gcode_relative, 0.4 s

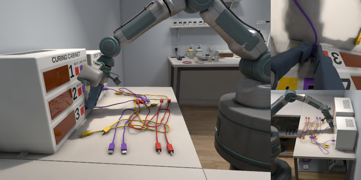R 637 418 51, 27 30 -92, -41 90 17, 12. Base. Camera 164 904 314, 45 -84 -30, -88 -47 -3

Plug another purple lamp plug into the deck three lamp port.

G91 G1 X-8.6 Y-3.1 Z-0.4 A-0.2 B-0.1 C0.0 S21.8
